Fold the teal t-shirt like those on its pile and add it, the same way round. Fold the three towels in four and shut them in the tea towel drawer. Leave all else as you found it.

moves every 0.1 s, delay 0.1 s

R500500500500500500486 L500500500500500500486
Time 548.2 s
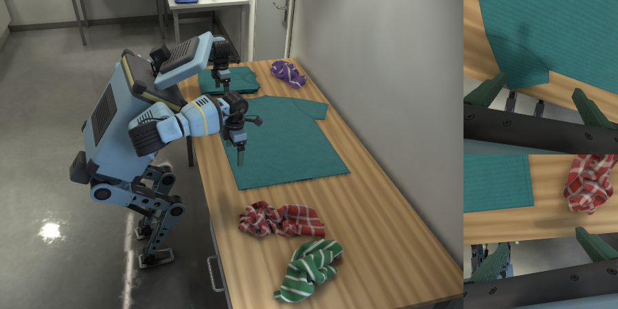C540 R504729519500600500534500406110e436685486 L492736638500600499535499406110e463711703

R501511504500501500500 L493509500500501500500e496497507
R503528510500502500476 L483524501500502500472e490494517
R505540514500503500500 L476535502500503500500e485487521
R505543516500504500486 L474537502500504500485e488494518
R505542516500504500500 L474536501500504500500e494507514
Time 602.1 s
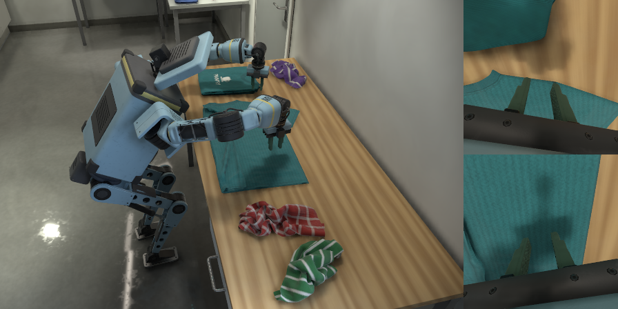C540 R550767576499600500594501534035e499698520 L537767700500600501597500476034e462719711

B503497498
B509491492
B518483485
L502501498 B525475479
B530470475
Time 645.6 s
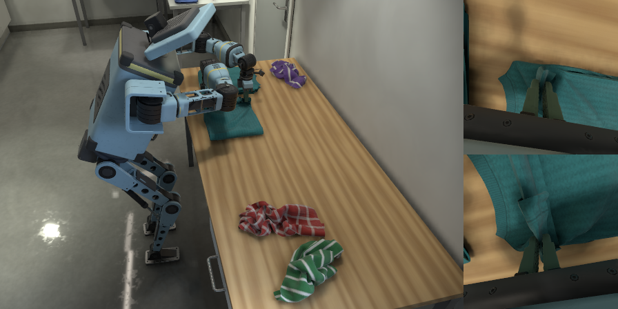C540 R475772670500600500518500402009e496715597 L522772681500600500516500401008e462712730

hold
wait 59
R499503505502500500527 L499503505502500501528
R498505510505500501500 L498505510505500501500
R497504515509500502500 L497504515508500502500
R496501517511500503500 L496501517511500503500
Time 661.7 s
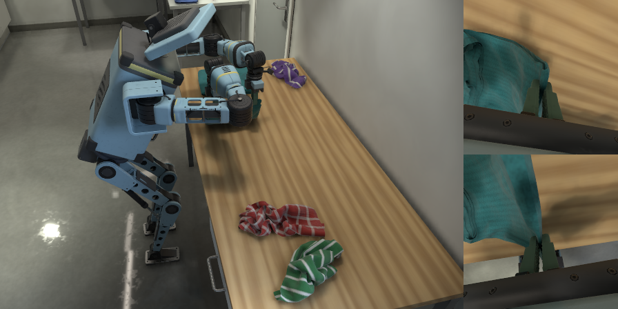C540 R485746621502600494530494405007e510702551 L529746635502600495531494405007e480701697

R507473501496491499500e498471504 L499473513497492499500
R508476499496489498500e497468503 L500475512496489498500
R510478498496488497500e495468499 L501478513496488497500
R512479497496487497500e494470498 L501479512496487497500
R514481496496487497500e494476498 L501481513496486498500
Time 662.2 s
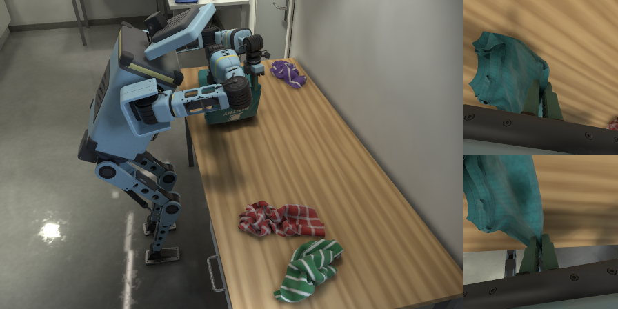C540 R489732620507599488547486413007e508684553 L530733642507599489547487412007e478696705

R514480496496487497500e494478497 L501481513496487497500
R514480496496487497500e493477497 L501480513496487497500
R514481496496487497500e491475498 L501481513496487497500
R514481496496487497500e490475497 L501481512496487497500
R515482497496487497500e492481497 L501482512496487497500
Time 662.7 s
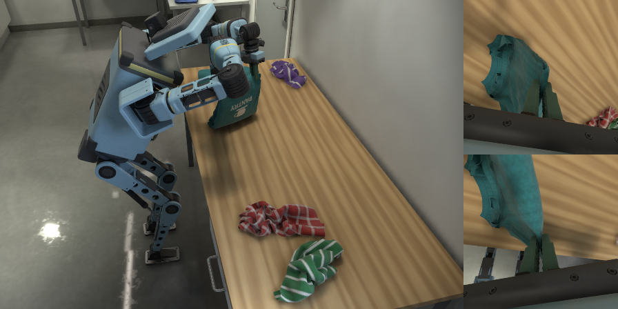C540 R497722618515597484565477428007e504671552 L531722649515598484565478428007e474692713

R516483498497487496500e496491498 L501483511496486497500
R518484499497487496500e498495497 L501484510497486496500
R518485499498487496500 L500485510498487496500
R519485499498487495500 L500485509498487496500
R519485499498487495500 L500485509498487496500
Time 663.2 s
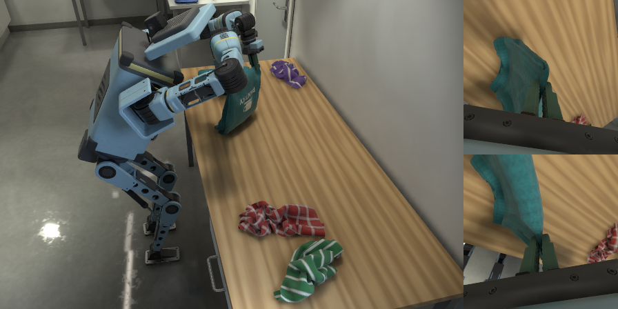C540 R506713617526595483579469447007e502665550 L531713655526595483579469447007e471689719

R519485500498486496500 L500485508498486496500
R519485500498486496500 L500485509498486496500
R519485500498487495500 L500485509498487496500
R519485500498487495500 L500486509498487496500
R519486501498487496500 L499486508498487496500
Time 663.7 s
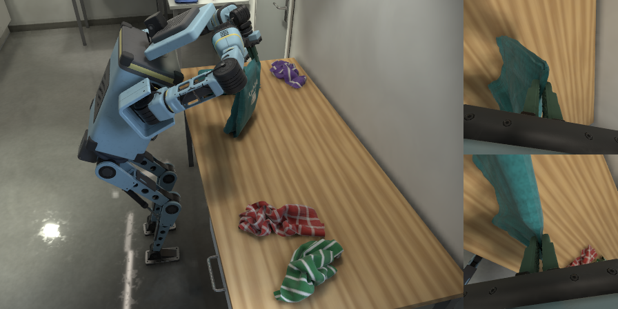C540 R516705617537592488587461469007e501664547 L531705660536592487587461470007e468685722

R519486501498487496500 L499486507499486496500
R519486502499487495500 L499486507500486496500
R519486503500487495500 L498487505500487496500
R519487504500486495500 L498487504500487495500
R519487504500486496500e498498493 L498487504500486495500
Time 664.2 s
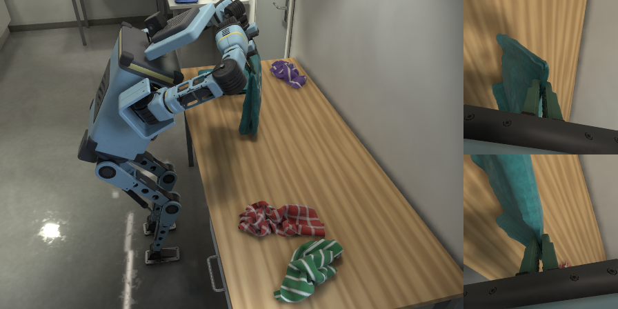C540 R526698617546589496588454492007e500663544 L531698663546589496589454492007e466681723

R519487504500487496500 L497487504500486496500
R518487504500487495500 L497487504500487496500
R517488503500488495500 L497488504500488496500
R511493502500492497500 L499493503500492497500
R504497501
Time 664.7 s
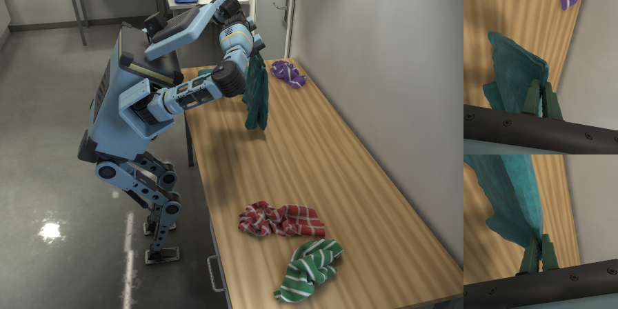C540 R536691619553585507584447512007e500663541 L530691665552585507584448513007e465676722

hold
hold
hold
hold
hold
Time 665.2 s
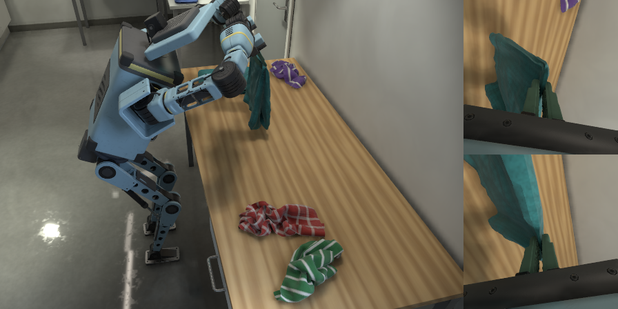C540 R536691619553585508584447513007e500664540 L530691666552585508584447513007e465676722

hold
hold
hold
hold
hold
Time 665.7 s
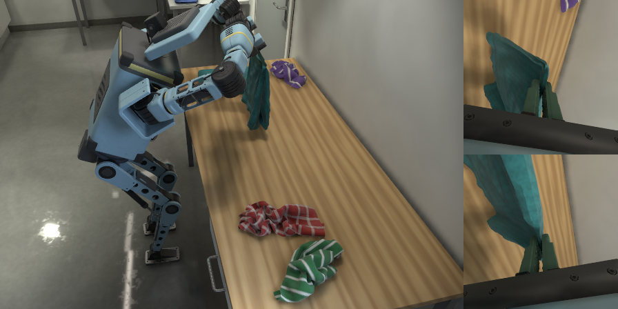C540 R536691619553585508584447513007e500664540 L530691666552585508584447513007e465676722

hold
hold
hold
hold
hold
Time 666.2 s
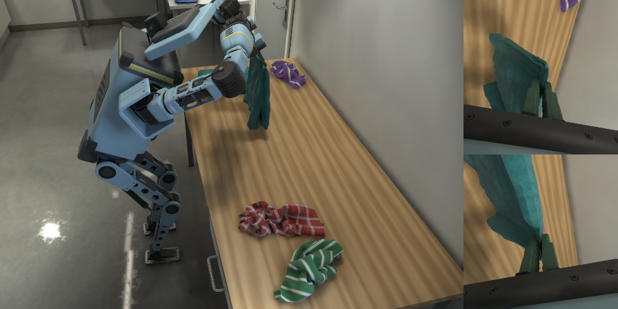C540 R536691619553585508584447513007e500664540 L530691666552585508584447513007e465676722

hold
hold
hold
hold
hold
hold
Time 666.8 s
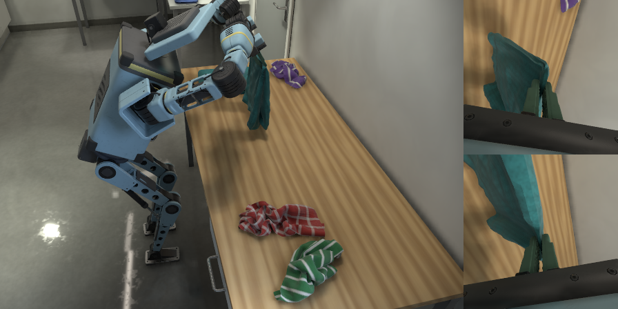C540 R536691619553585508584447513007e500664540 L530691666552585508584447513007e465676722

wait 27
B500501500
B500504500
B500507500
B499511500
B499514500
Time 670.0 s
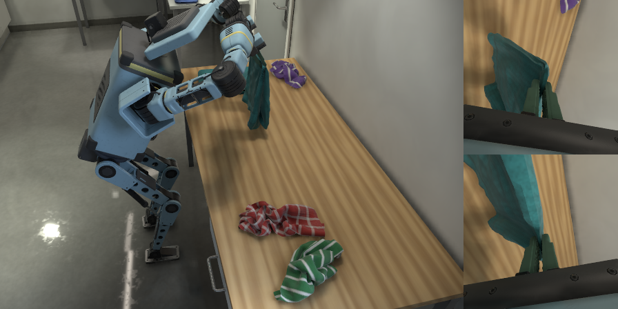C540 R536691621553585508584447513007e500664542 L529691667552585508584447513007e465676723

L499499501 B499517500
B499519500
B499522500
B499524500
B499527500
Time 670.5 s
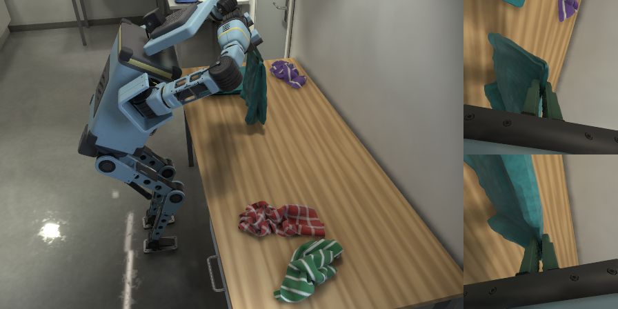C540 R533691631553585508584447513007e497664551 L526691677552585508584447513007e462676733

B499529500
B499531500
B499533500
B499535499
B498536499
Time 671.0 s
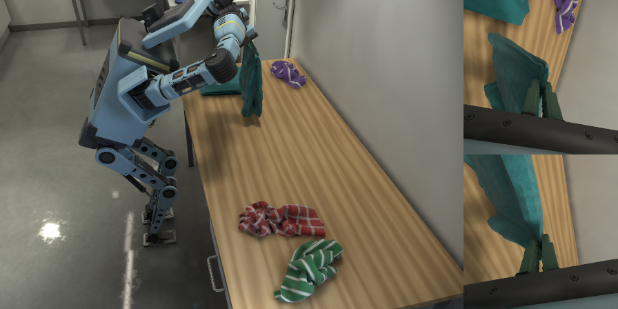C540 R529691647553585508584447513007e493664566 L522691693552585508584447513007e458676748

B498537500
B498538500
B499539500
B499540500
B498540500
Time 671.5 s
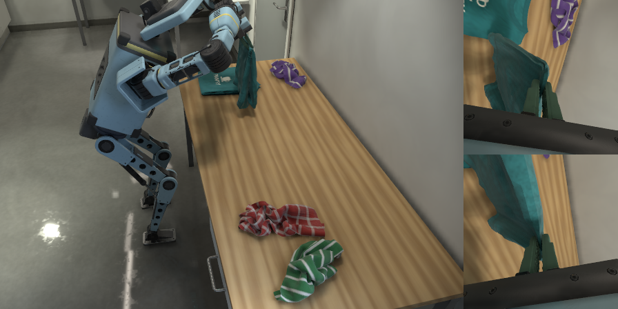C540 R524691667553585508584447513007e488664586 L517691713552585508584447513007e453676768

B498540500
B498540500
B499539500
B499538500
B498537500
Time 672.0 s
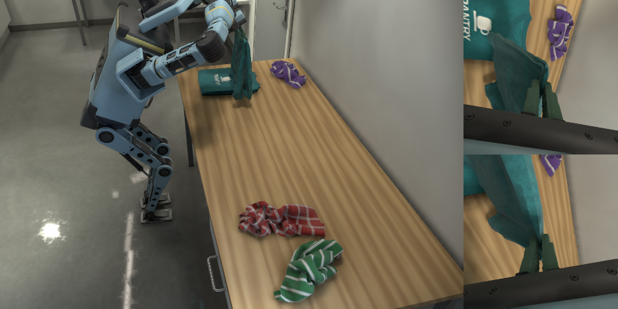C540 R519691688553585508584447513007e482664607 L512691734552585508584447513007e448676788

B498536500
B499535500
B499533500
B499532499
B499530499
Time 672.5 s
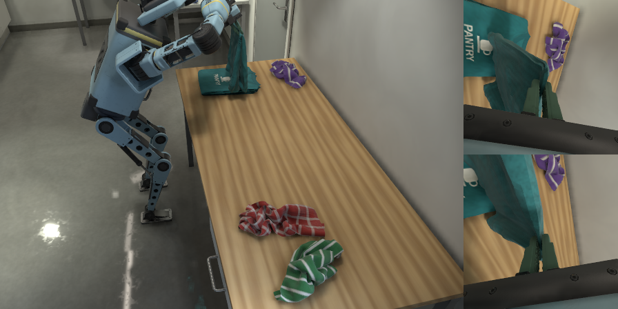C540 R514691706553585508584447513007e478664625 L507691752552585508584447513007e443676807

B499527500
B498524500
B499522500
B499520500
B499517500
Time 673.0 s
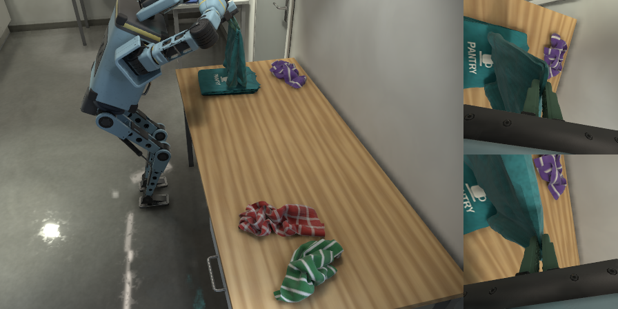C540 R510691719553585508584447513007e474664639 L504691765552585508584447513007e439676821

B499514500
B500511500
B500508500
B500504500
hold
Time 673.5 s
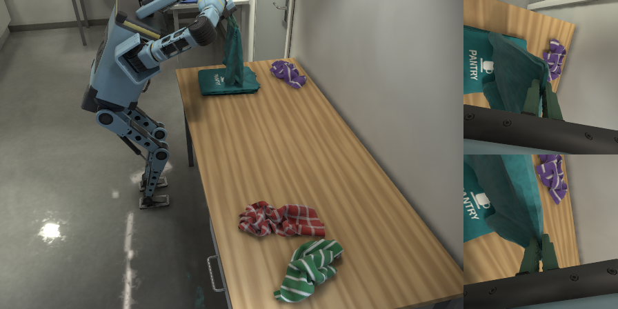C540 R509691725553585508584447513007e472664646 L502691772552585508584447513007e438676828

hold
R500500499
hold
hold
hold
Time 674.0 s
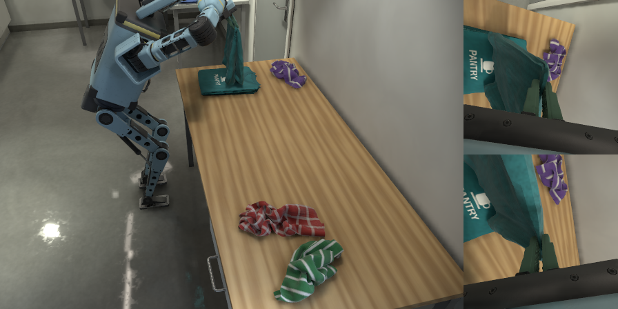C540 R509691725553585508584447513007e472664646 L502691771552585508584447513007e438676828

hold
hold
hold
hold
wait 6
R510500502500500499500 L510500502
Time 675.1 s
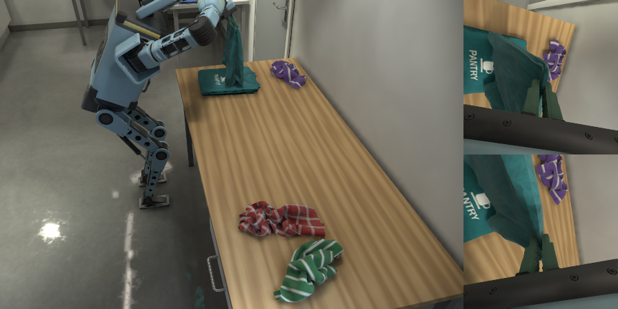C540 R509691725553585508584447513007e472664646 L502691771552585508584447513007e438676828

R521500504 L520500504500500499500
R526502506500500499500 L526501506500500498500
R525501506500500498500 L525501505500500498500
R524501505 L524500505500499498500
R524500505500500498500 L524499505500500498500
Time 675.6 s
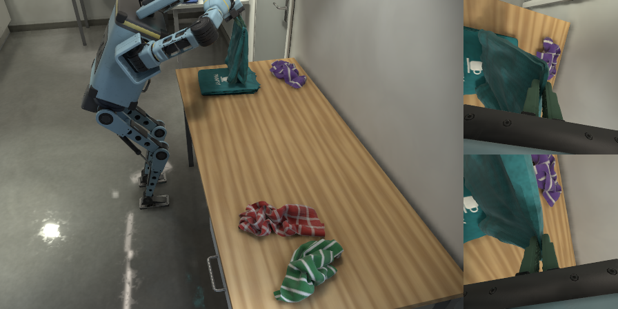C540 R520691727554584508583445513007e473666650 L513692773554584508583446513007e440676825

R525500505 L525500505501500498500
R524501505501500498500e501501509 L524501506501500498500
R525501505 L524500505500500498500
R524499505500499498500 L524499505500499498500
R524500505500499498500 L524499505500499498500
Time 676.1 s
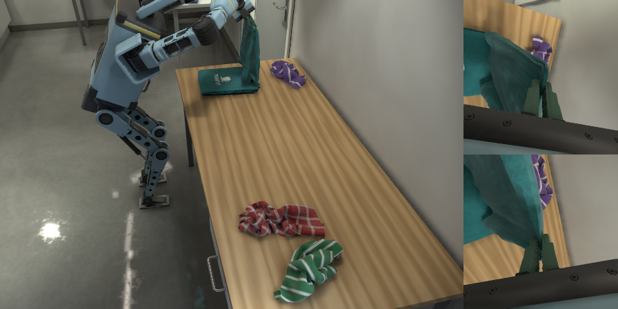C540 R533692730556582509581443512007e475667655 L526692776556582508581443512007e443677820

R525501505500500498500 L524500506500500497500
R524501505500500498500 L525500505
R524500505500500498500 L524500505500500498500
R524500505500500498500 L524500505
R524500505500500498500 L524500505501499498500
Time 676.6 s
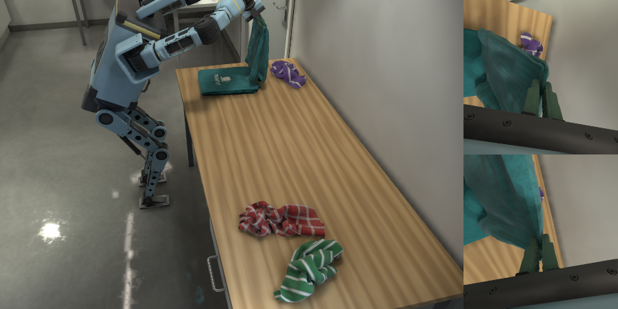C540 R547692732558581509580441512007e476670663 L540692778558581508580441512007e446677812

R524501505501500498500 L523500505501499497500
R522503505500500498500 L521502505500500497500
R517509504500500498500 L517508504
R511514503 L512513502
R503517501e503506496 L504516500
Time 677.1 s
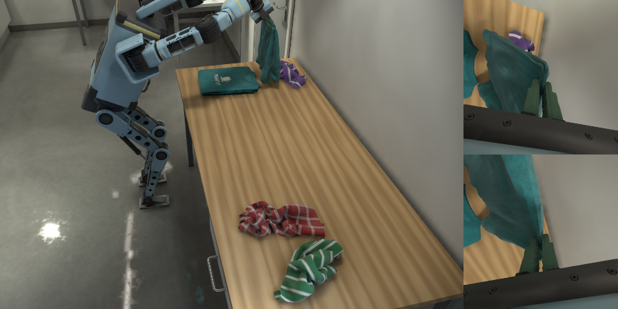C540 R558695734561579509578439512007e476673673 L551695780560579509578439512007e450677802

R496516499e503503488 L496517499
R487513498 L487515499
R481512497 L481511497
R478509496 L478509496
R476507495 L477508496
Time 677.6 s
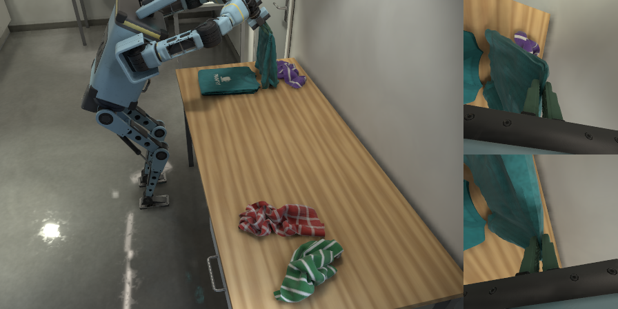C540 R552703733561579509578438512007e478675666 L545703779561579509578438512007e449682810

R476505495 L476506496
R476505496 L476506496
R477507496e499497485 L477507496
R478509496 L478509496500500501500
R479511496500500501500 L479512496
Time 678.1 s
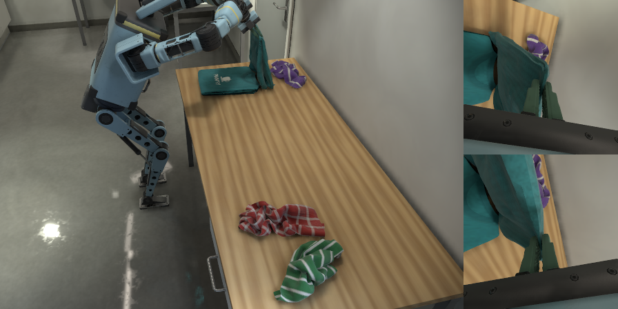C540 R540706731561579509578438512007e478675657 L533706777561579509578438512007e444685821

R479513496500500502500 L479514496500499502500
R480515497 L480515497
R480515497500500502500 L480514496
R480515496 L480515497499500502500
R481513496499500501500 L482514497
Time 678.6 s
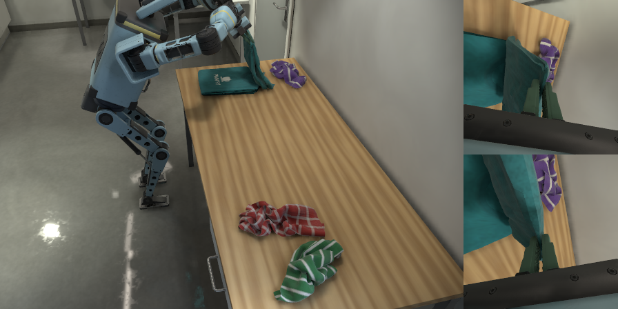C540 R529714730559580509579440512007e478677651 L522714776559580509579440512007e441688828

R488509498499499501500 L489509498
hold
hold
L500500500
hold
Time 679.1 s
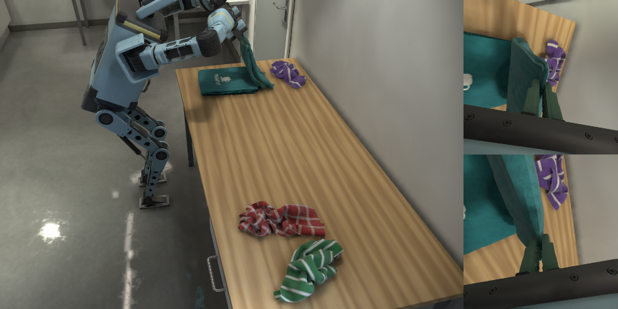C540 R525717729558581509580441513007e478678649 L518717775558581509580441513007e440690830

hold
hold
hold
hold
hold
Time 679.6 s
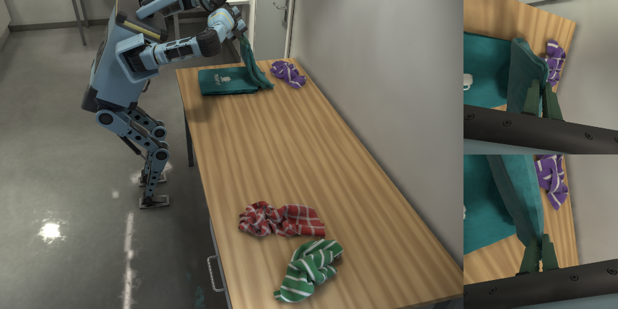C540 R525717729558581509580441513007e478678649 L518717775558581509580441513007e440690830

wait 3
R491501498e499497497 L491501498
R482502496e498495494 L481503496
R477503495500500500500e498496493 L477503496500500500500
R477504496 L478503496
R478504496 L479503496
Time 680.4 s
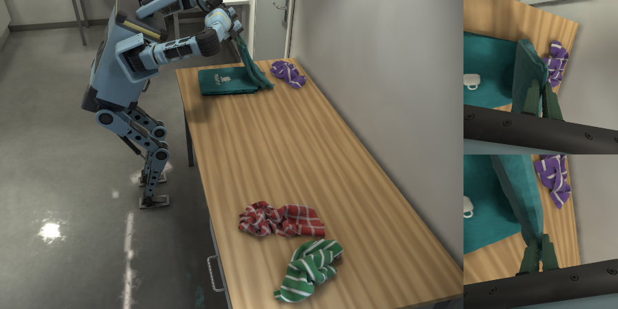C540 R518718728558581509580441512007e477677647 L511718774558581509580441512007e438691833

R479504496 L479505496
R480506496 L479507496
R480508496 L480509496
R481512496500500501500 L482512496501500501500
R483514496 L483514496
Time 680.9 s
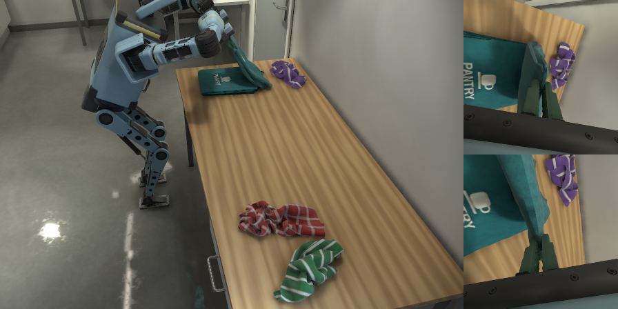C540 R507721726558581509580441512007e477677644 L500721772558581508580441512007e436692836

R483515496e500501499 L483515497
R483514497 L483514497
R483514497 L483514497
R483515497 L484516496
R484516497 L485517497
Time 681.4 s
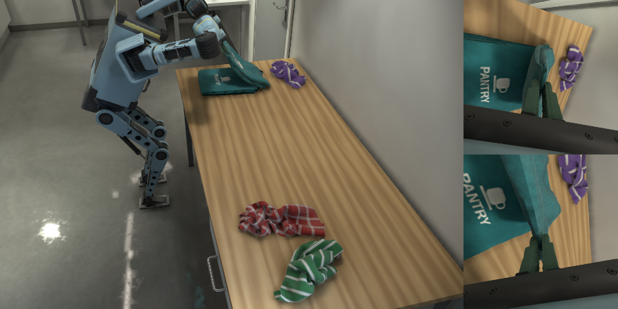C540 R498728725558581509580441512007e477679644 L490728771558581509580441512007e434696838

R485517497500500501500 L486517497
R486518497 L486518498499500501500
R486518497500500501500 L486518498
R486518498500500501500 L486518498500499501500
R487517498 L488517497e501505499
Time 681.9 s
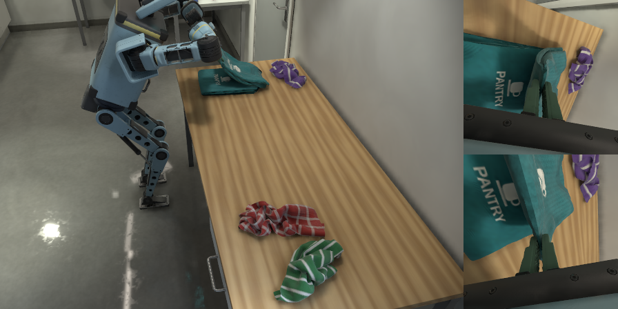C540 R490738723557582509581442512007e479683645 L483738769557582508581442512007e433701840

R492510498 L493510498500500501500
R497504499 L497503499
hold
L500500500
hold
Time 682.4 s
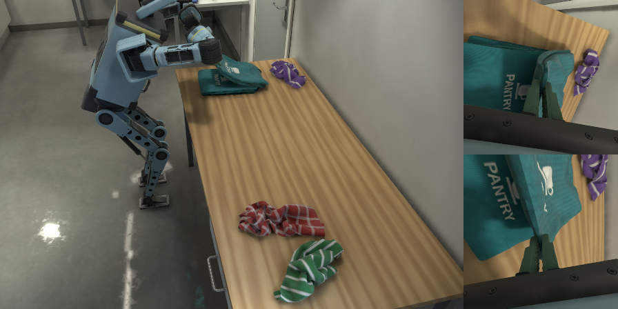C540 R486743723557582509581443512007e479686646 L479742769556582509581443512007e433702840

hold
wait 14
R494504499500500501500 L493505499
R487509497499500502500 L487509497499500501500
R483511496499500502500e501502505 L484511497499500502500
R484510497499500502500 L485511497500499502500
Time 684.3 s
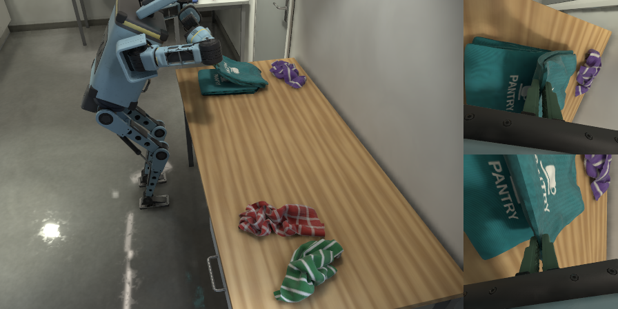C540 R485744722556583509582444512007e480687646 L477744768556582509582443512007e433703840

R485511497500499502500 L485511497500499502500
R485512496500499503500 L485512496499500502500
R486512497 L487513497499500502500
R487513498499500502500 L488514498500500502500
R489515498499500502500 L490515498
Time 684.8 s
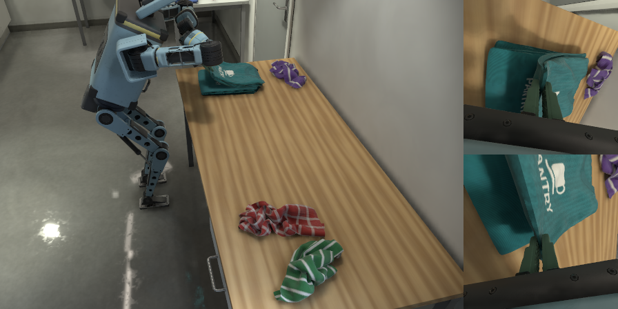C540 R476750721552585509584447513007e480690648 L469751767553585508584447513007e433707839

R491517498 L491516498500500501500
R492517498500500501500 L492516498499499502500
R491517498499500502500 L491517498
R492517498e501508505 L492517498500500501500
R493517499500500501500 L493517499500500501500
